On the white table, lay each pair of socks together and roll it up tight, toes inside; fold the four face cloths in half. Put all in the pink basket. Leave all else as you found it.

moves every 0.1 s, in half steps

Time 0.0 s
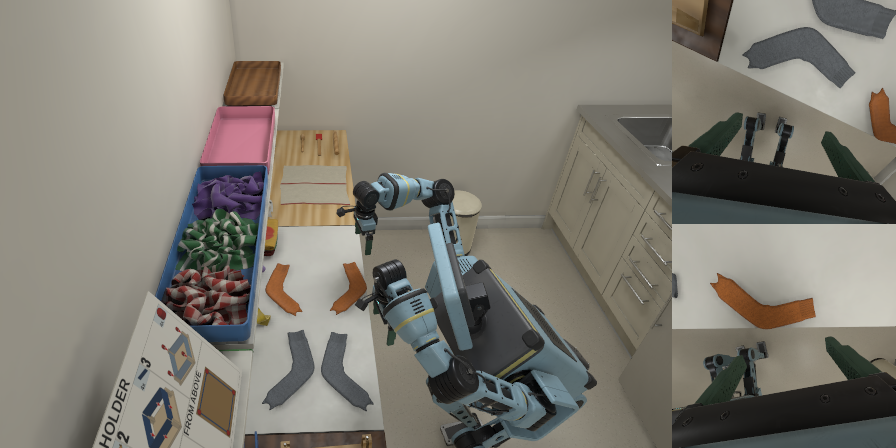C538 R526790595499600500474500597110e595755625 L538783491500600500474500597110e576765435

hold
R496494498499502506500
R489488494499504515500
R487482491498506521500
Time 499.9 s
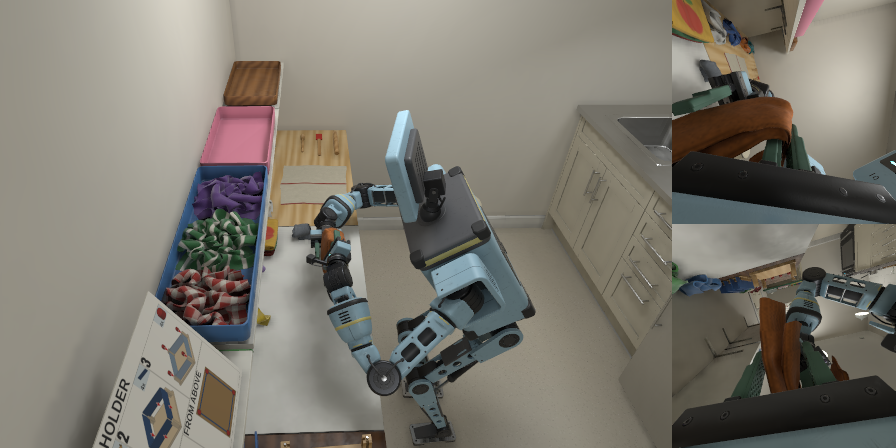C538 R495780560505500400600500505047e531797680 L501760572496500600542409502008e537801460

hold
R500500500501500498497
hold
R500500500500500500497
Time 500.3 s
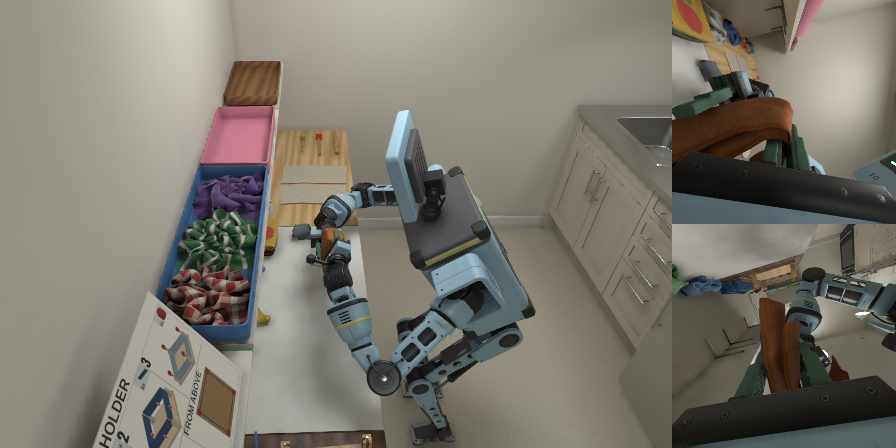C538 R495780560505500400600499505041e531797680 L501760572496500600542409502008e537801460

hold
R500500500500500500497
hold
R500500500500500500497
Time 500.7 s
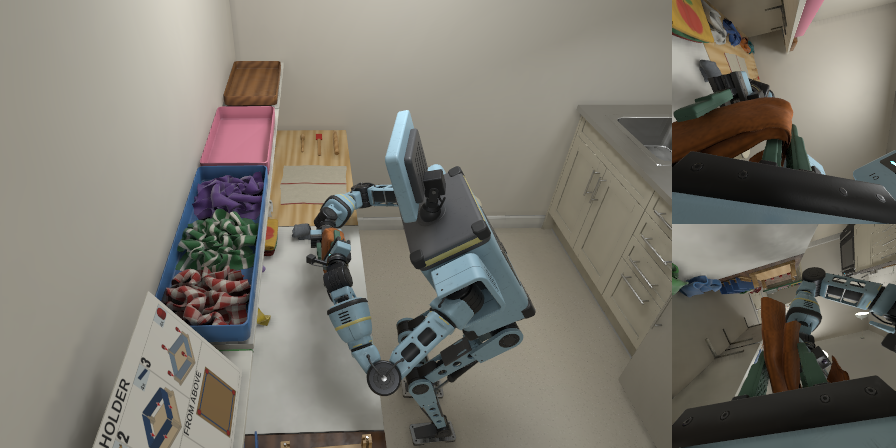C538 R495780560505500400600499505035e531797680 L501760572496500600542409502008e537801460

hold
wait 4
R500500500500500500497
hold
R500500500500500500497
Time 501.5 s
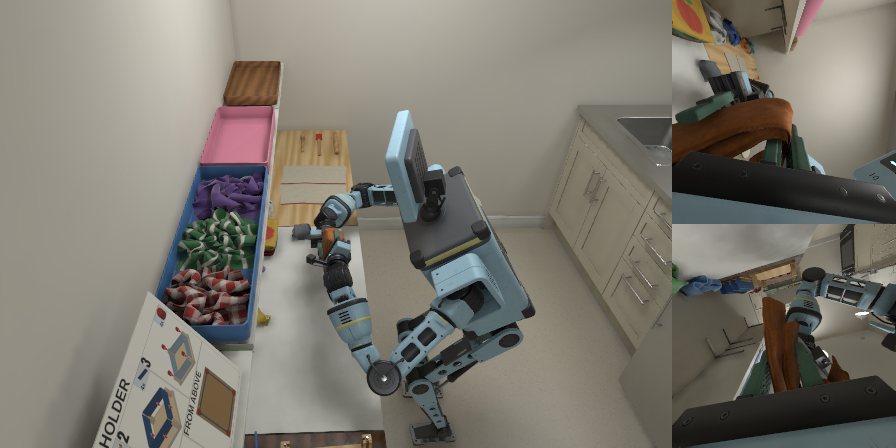C538 R495780560505500400600499505032e531797680 L501760572496500600542409502008e537801460

hold
R500500500500500500497
hold
R500500500500500500497
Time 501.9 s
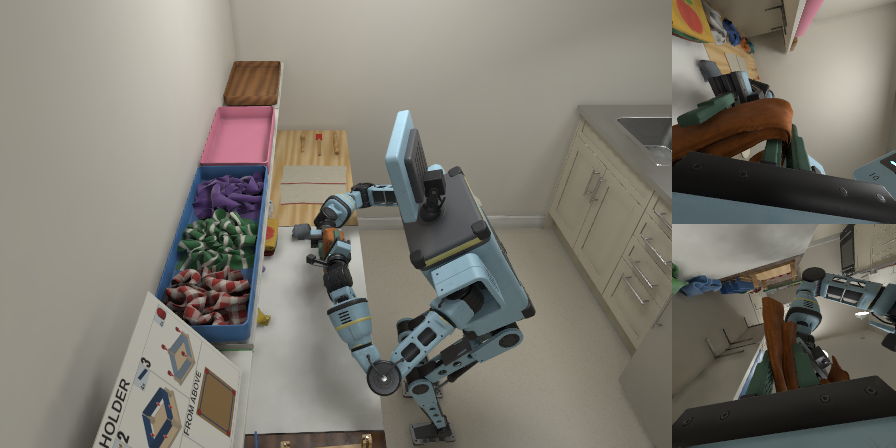C538 R495780560505500400600499505026e531797680 L501760572496500600542409502008e537801460

hold
R500500500500500500497
hold
R500500500500500500497
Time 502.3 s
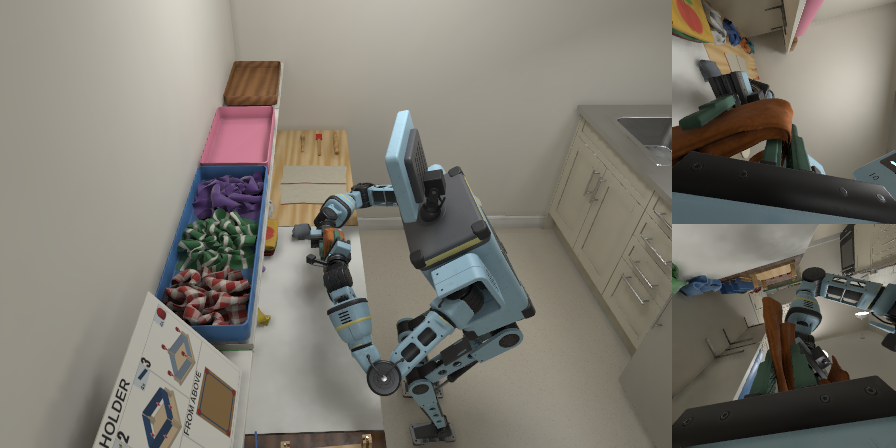C538 R495780560505500400600499505020e531797680 L501760572496500600542409502008e537801460

hold
R500500500500500500497
hold
R500500500500500500497
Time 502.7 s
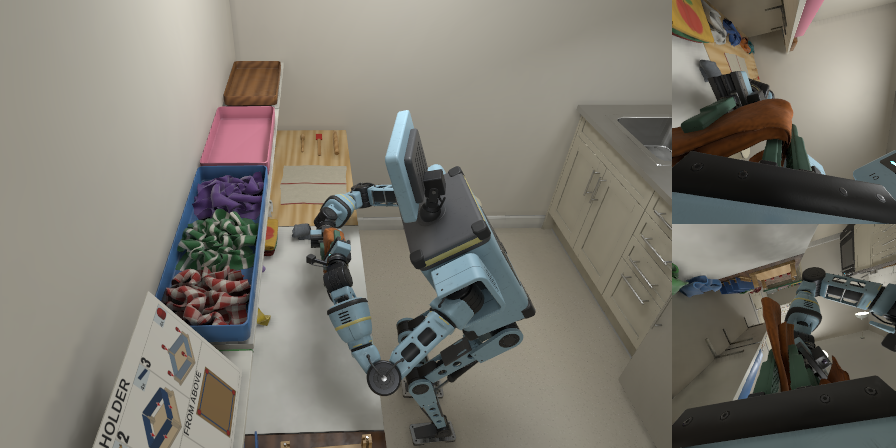C538 R495780560505500400600499505014e531797680 L501760572496500600542409502008e537801460

hold
R500500500500500500497
hold
R500500500500500500497
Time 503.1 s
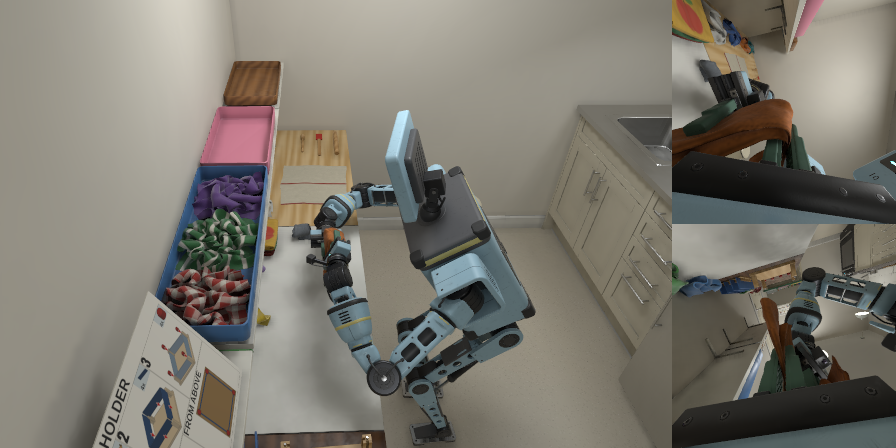C538 R495780560505500400600499505006e531797680 L501760572496500600542409502008e537801460

hold
hold
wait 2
R500500500500500500508
hold
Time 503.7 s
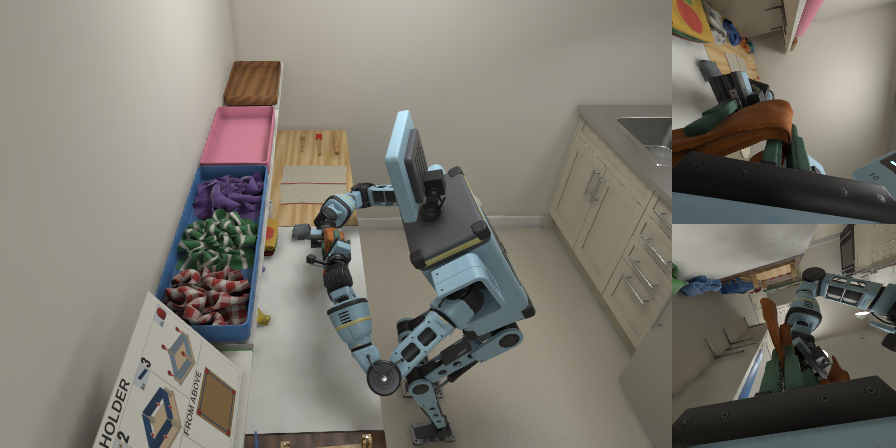C538 R495780560505500400600499505005e531797680 L501760572496500600542409502008e537801460

hold
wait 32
R498498499500500509500
R496494500499500515500
R494490499498500524500 L503500499499500502500
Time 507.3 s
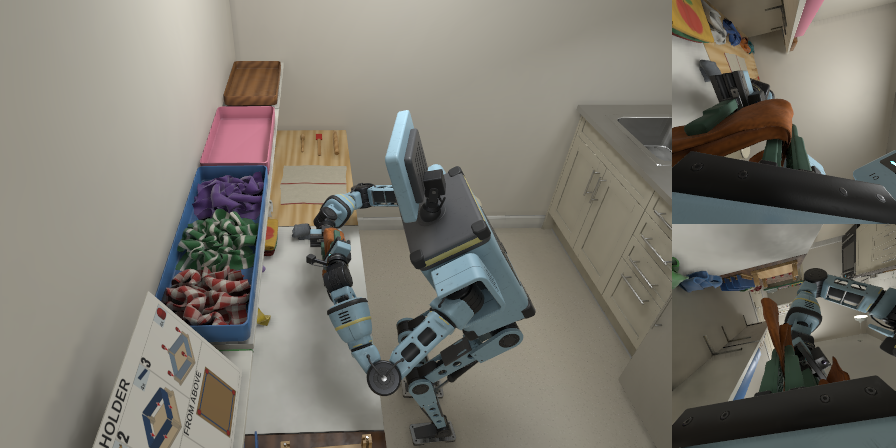C538 R494779560505500400600505505005e531797680 L501760572496500600542409502008e537801460

R491486500500500530500 L504500500500500504500
R491486500499500531500
R491486500498500533500 L502500501501500503500
R491486500498500533500e495500493 L504498500
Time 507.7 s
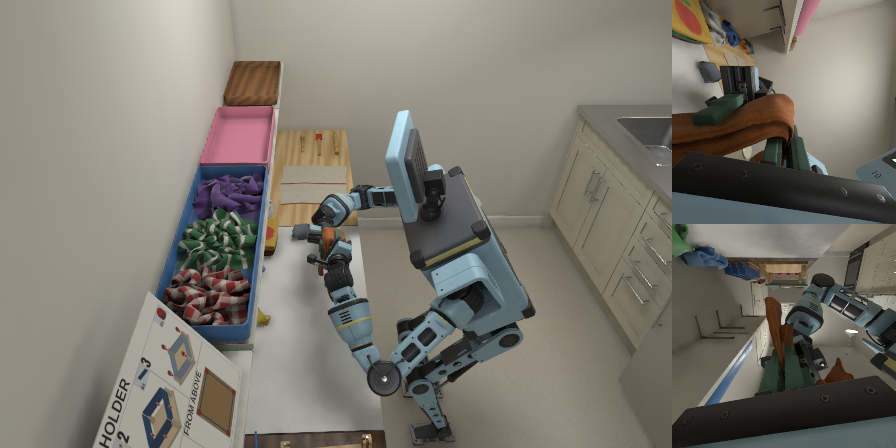C538 R493776560505500400596528505005e530798678 L501760572495500600545411502008e537801460

R491486500499500531500 L504498500499500502500
R491486500499500531500 L503500499498500504500
R491486500498500533500 L503500499500500504500
R492486498498500533500 L503500499
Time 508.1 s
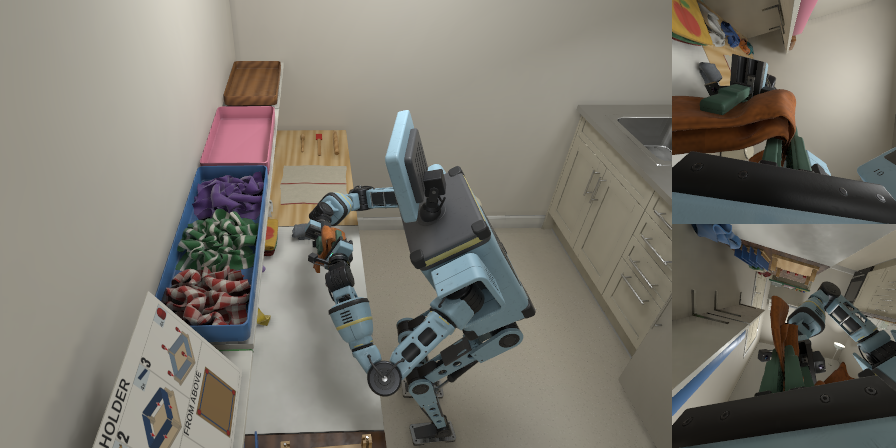C538 R491773559505500400586551504005e529799676 L502760572495500600547412502008e537801460

R492486498499500531500 L504500502501500503500
R491486500499500531500 L504500502500500504500
R493486501498500533500
R496486500499500531500 L503500499499500502500
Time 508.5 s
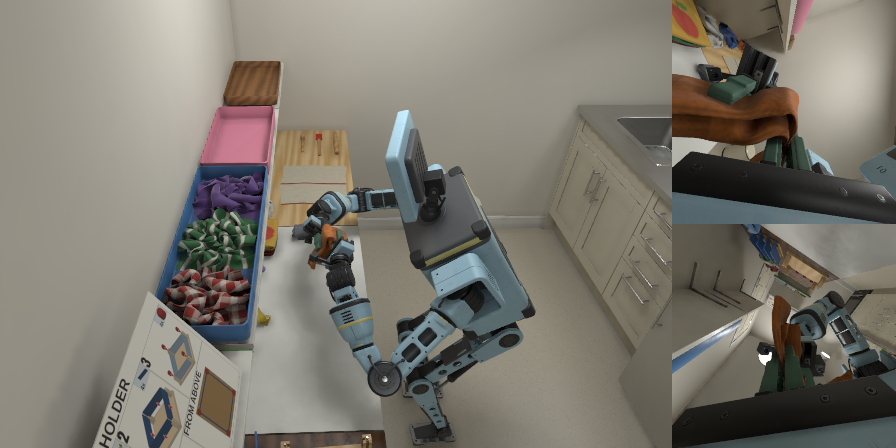C538 R489770559505500400571570503005e528800673 L503760572495500600549413502008e537801460

R496486500499500531500 L503500499499500502500
R496486500500500534500 L503500499501500503500
R497486501498500533500 L504500500500500504500
R498484499499500531500e495496497
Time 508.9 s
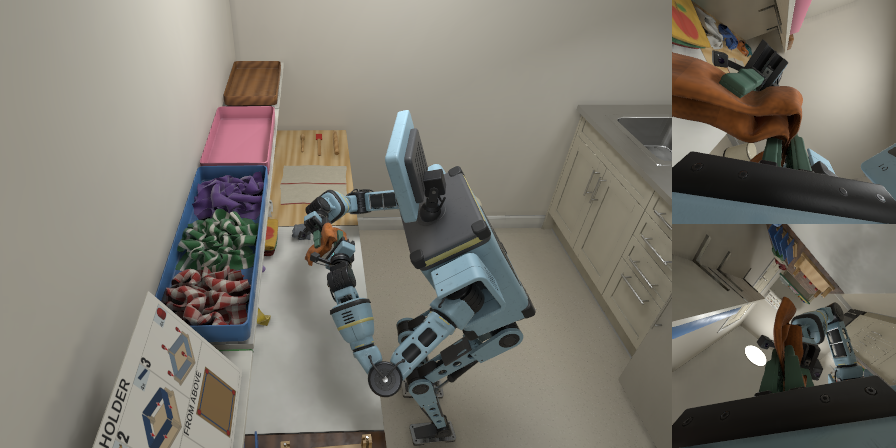C538 R488767559505500400552585502005e527800671 L503760572495500600551414503008e537801459

R498486499499500531500e495494497 L504498500501500503500
R497486501499500531500 L503498499501500503500
R497486501498500533500 L503500499500500504500
R496484498498500533500
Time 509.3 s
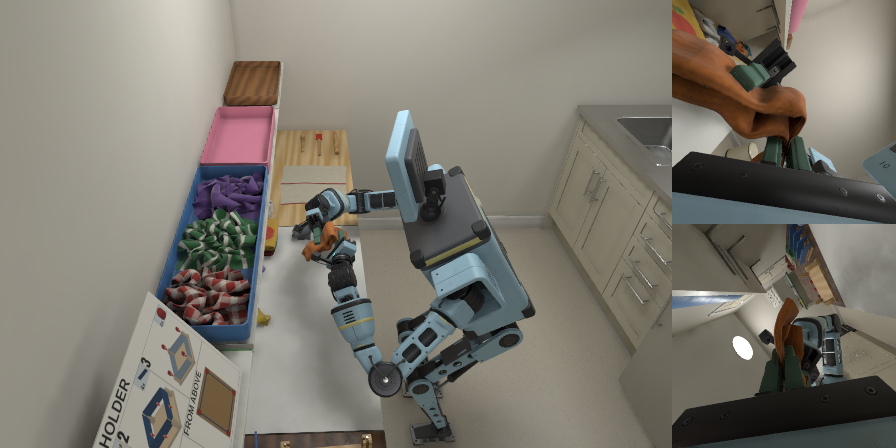C538 R488764559505500400533594502005e526800670 L504760572495500600552415502008e538801459

R498484499499500531500 L504500502499500502500
R497484501499502531500 L504500500499500502500
R497486501498500533500 L503500499500500504500
R498486499498500533500 L503500499
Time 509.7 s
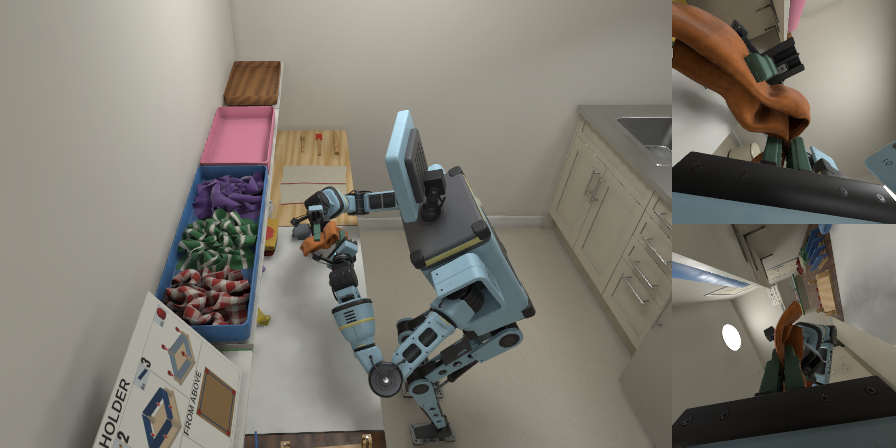C538 R487760559505500400506600500005e525800668 L505760572495500600555417503008e538801459

R498486499499500531500 L502500501501500503500
R498484499501500532500 L504500502
R497486501499500531500 L504500500499500502500
R497488501498500524500 L503500499499500502500
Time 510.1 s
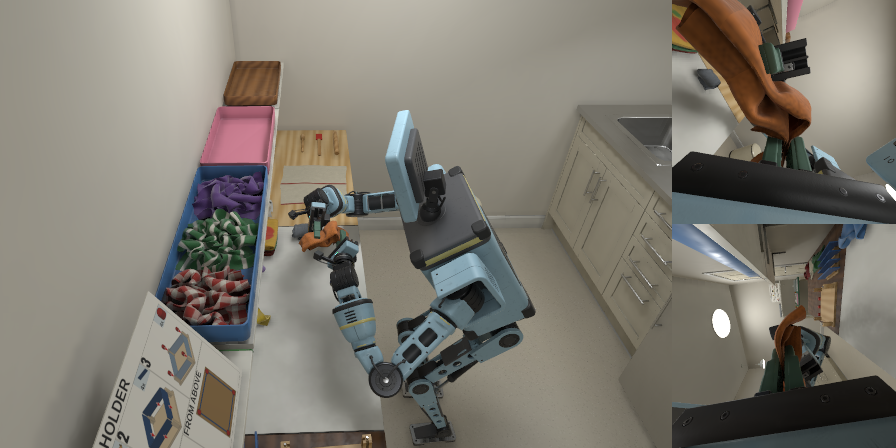C538 R486757559505500400481598499005e524800666 L505760572495500600556417503008e538801459

R498494499500500516500 L500500500501500503500
R498496499500500509500
hold
hold
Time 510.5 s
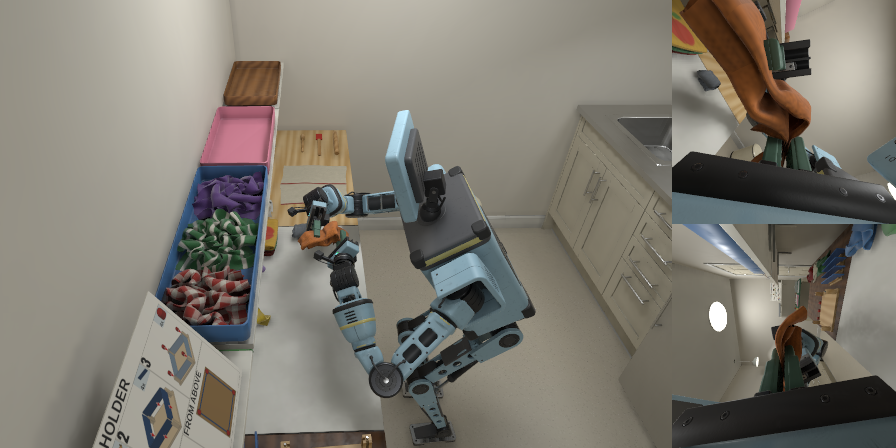C538 R486756559505500400474597499005e523800665 L505760572495500600557418503008e538802459

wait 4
L502500501500500500514
hold
hold
hold
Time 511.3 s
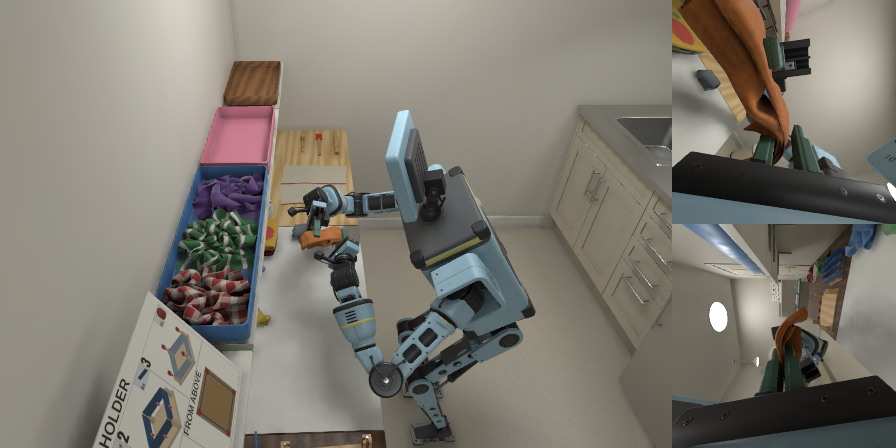C538 R486756559505500400474597499005e523800665 L506760572495500600557418503022e538802459

L500498496
L499498488
L501500482
L502502476
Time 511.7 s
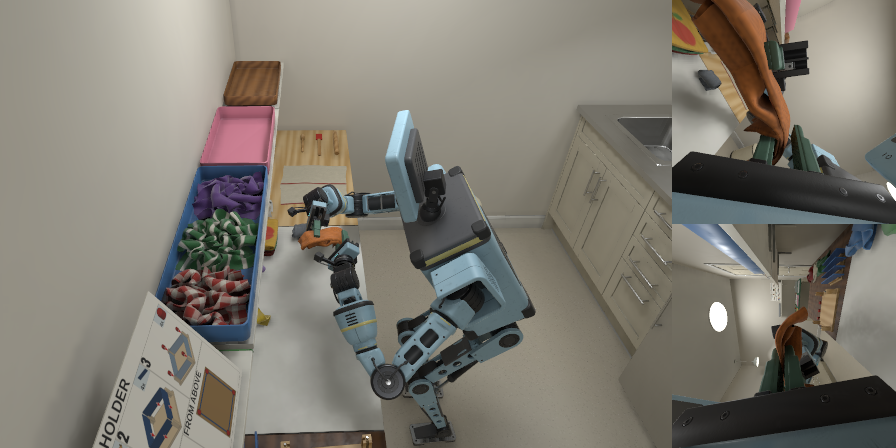C538 R486756559505500400474597499005e523800665 L506759569495500600557418503022e539802458

L501500473
L501500473
L500500470
L500500470
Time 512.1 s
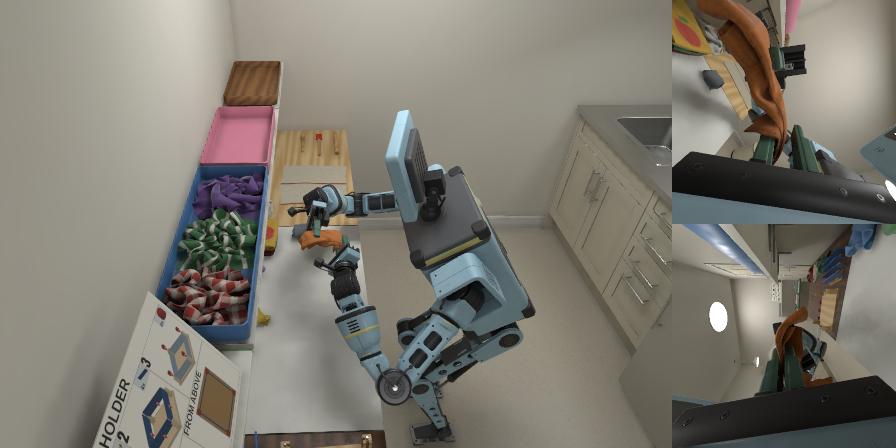C538 R486756559505500400474597499005e523800665 L506759563495500600557418503022e543802454

L502500471
L501500473
L501500473
L500500470
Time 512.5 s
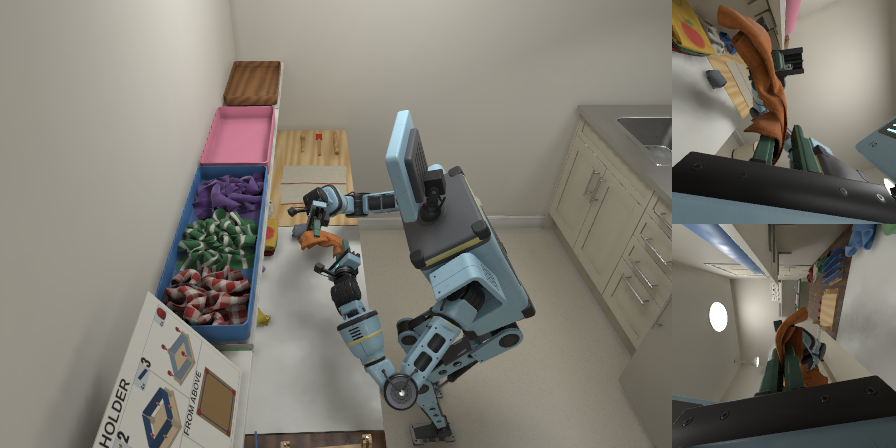C538 R486756559505500400474597499005e523800665 L506760557495500600557418503022e547803451

L500500475
L501500482
L501500489
L500500496
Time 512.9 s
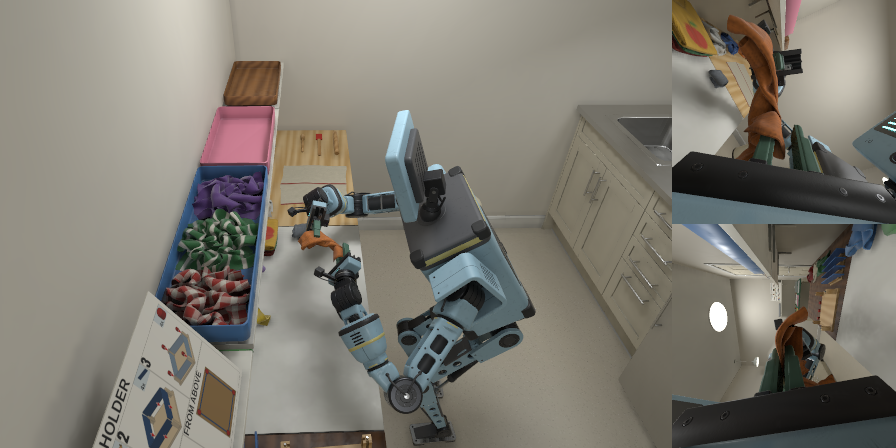C538 R486756559505500400474597499005e523800665 L506759553495500600557418503022e549803449

hold
hold
hold
hold
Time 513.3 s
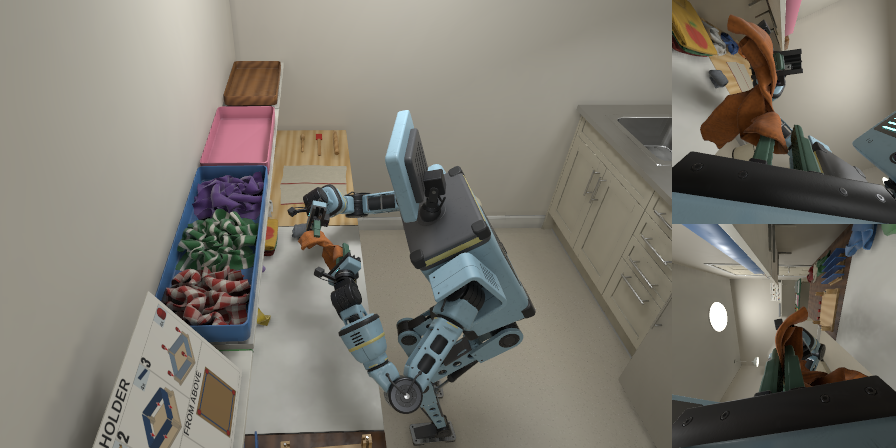C538 R486756559505500400474597499005e523800665 L506760553495500600557418503022e550803449

hold
hold
hold
hold
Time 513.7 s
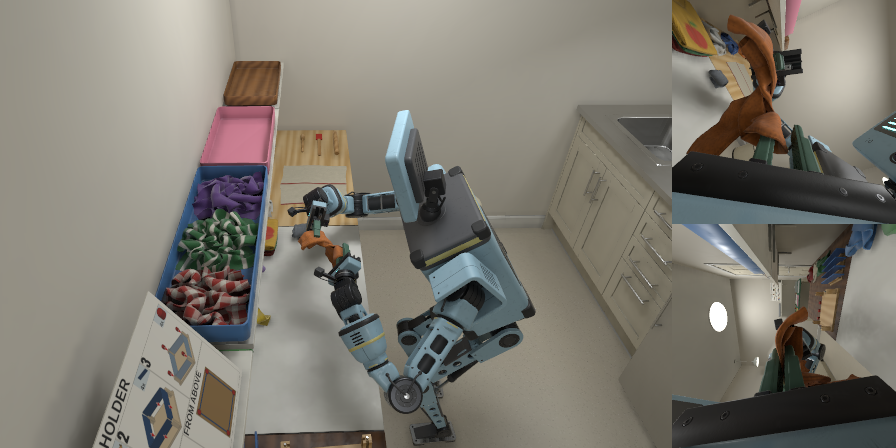C538 R486756559505500400474597499005e523800665 L506760553495500600557418503022e550803449

hold
hold
hold
hold
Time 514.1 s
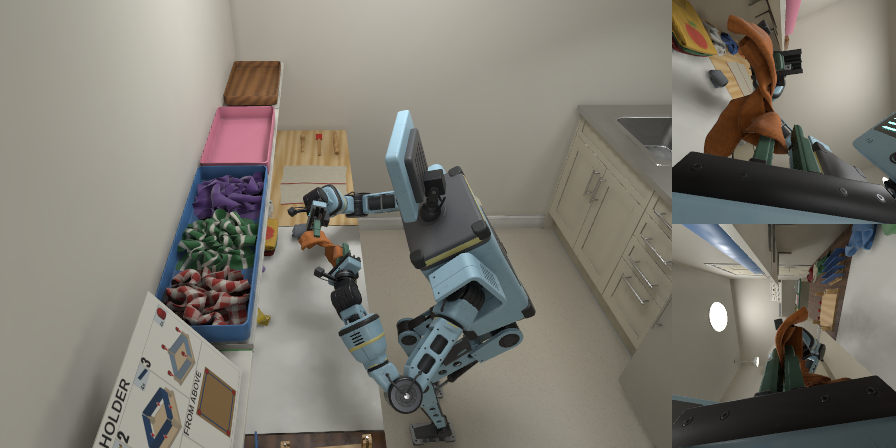C538 R486756559505500400474597499005e523800665 L506760553495500600557418503022e549803449

hold
hold
hold
hold
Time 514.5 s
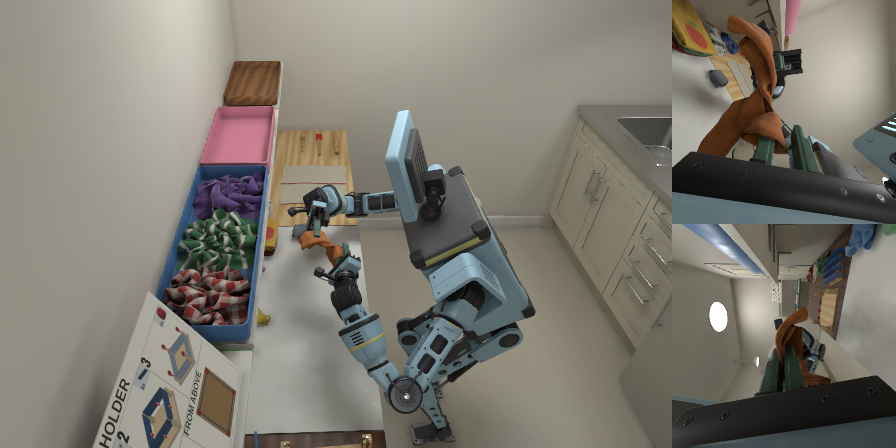C538 R486756559505500400474597499005e523800665 L506760553495500600557418503022e549803449

hold
hold
hold
hold
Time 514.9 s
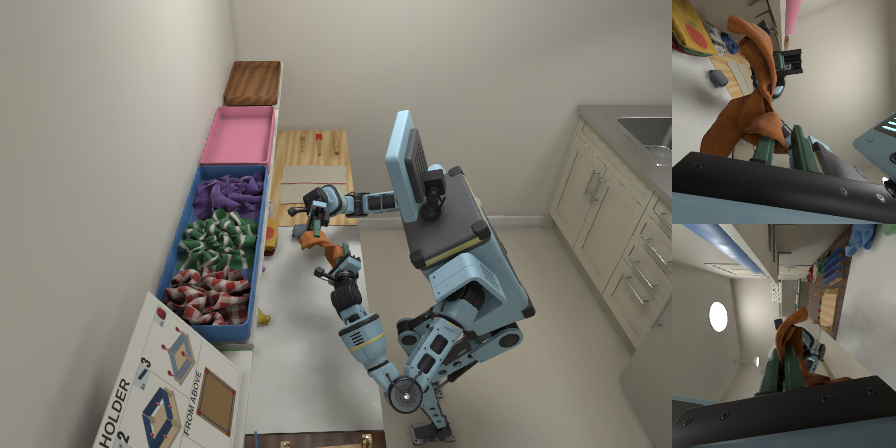C538 R486756559505500400474597499005e523800665 L506760553495500600557418503022e549803449

hold
hold
hold
hold
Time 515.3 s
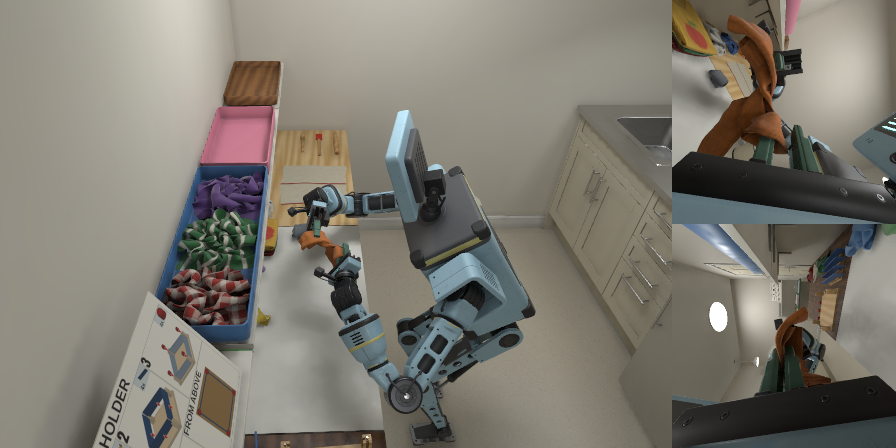C538 R486756559505500400474597499005e523800665 L506760553495500600557418503022e549803449

hold
L498500499498500499503
R502498501500500504500 L499502493494498494500
R502496501500500509500 L501502485488496489506
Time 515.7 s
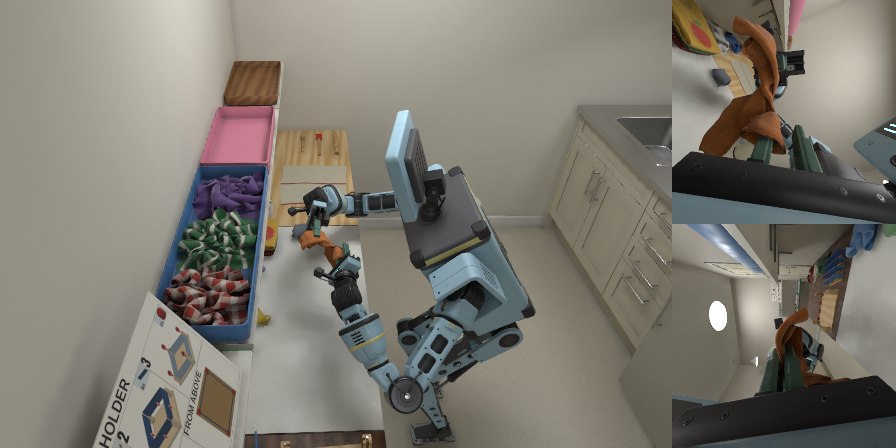C538 R486756559505500400472596499005e523800665 L506760552494503600555417506030e550802448

R502494501500500513500 L502504479482496483500
R501492503499500518500e497494505 L503506472477496479505
R503492504499500518500e499494506 L504508471477496476500
R503492504499502518500 L504508471477496476506
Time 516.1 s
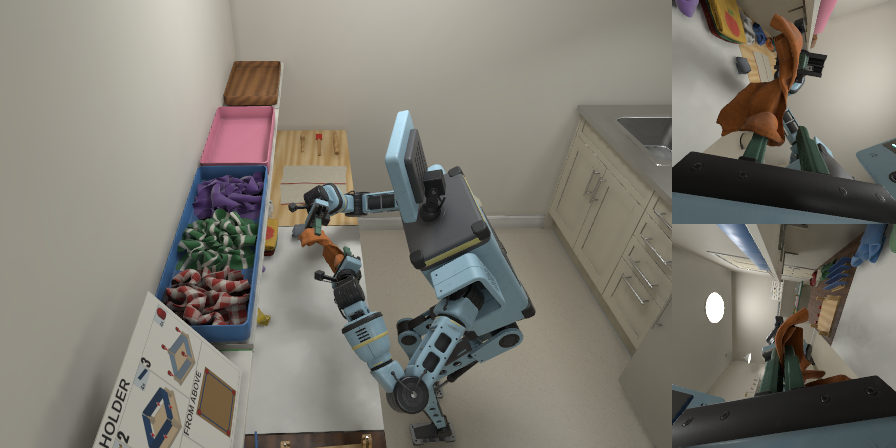C538 R487754560505500400460592498005e523799665 L507761546493520598540411521041e551793441

R503492504499500518500 L503506470476496478500
R501492503499500518500 L503508470477496476504
R502492501499500518500 L503510474482496474500
R504492502499500518500 L501512478486494475503
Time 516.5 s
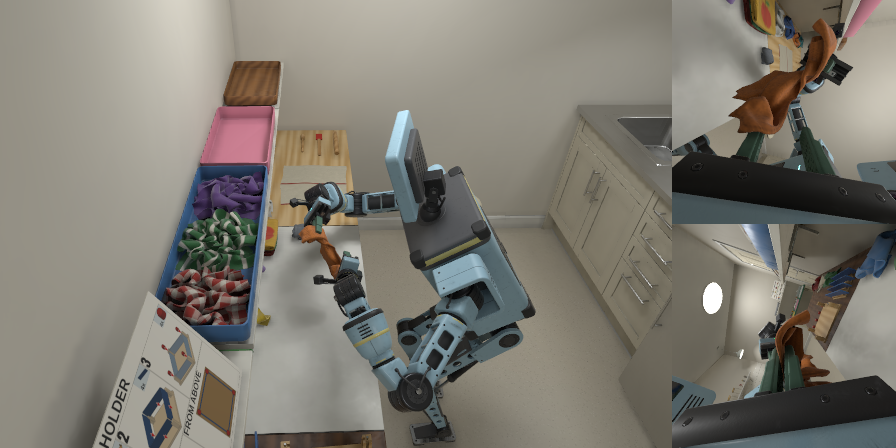C538 R487753560505500400448586498005e523799665 L508763540495536593522409536049e551785438

R503492504499500518500 L501514482495492472500e511482488
R503492504499500518500 L500514484500490470500
R503492504499500518500 L497516485503488470500
R503492504499500520500 L496518486503488470505
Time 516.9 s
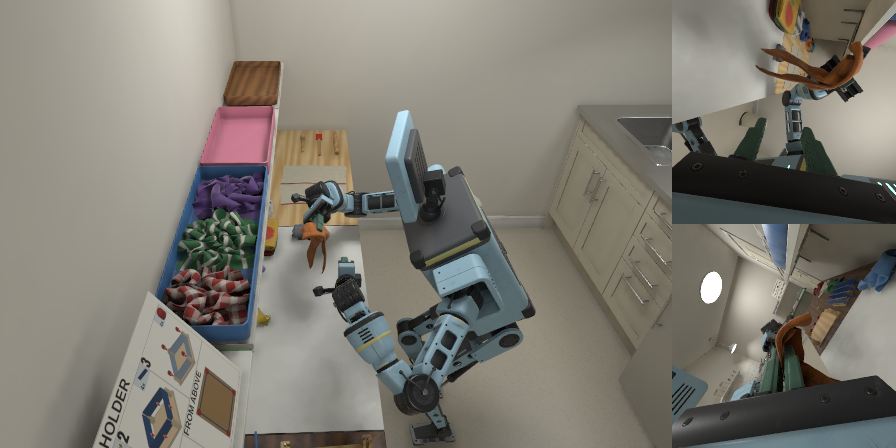C538 R488751561505500400437578497005e522799665 L508766537496537593499407537053e555783435

R501492503499500520500 L496520486503488470500
R502492501499500518500 L496520486501488469500
R502492501499500518500 L498518487501488469500
R503492504499500518500 L497518489503488470504
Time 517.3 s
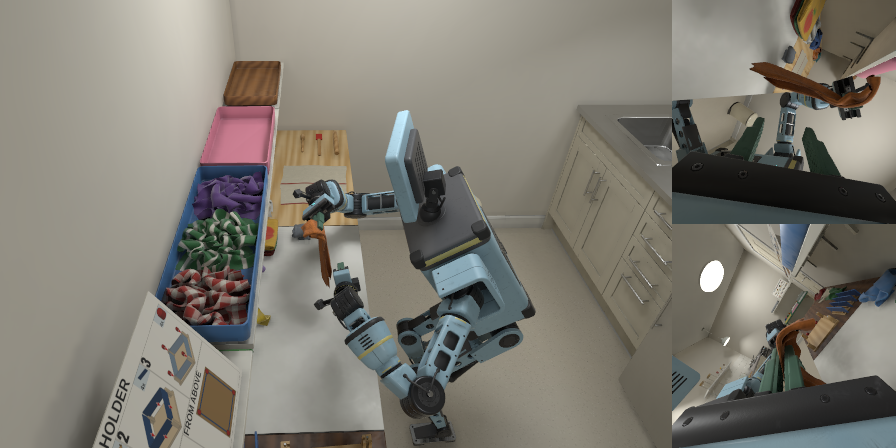C538 R488749562505500400427568496005e522799664 L507770534496536593474410534058e558783433

R503492504499500518500 L497518489503488470500
R504492502499500518500 L497518489504488468500
R504492502499500518500 L497518489504490468500
R504492502499500518500 L495518493504490471500
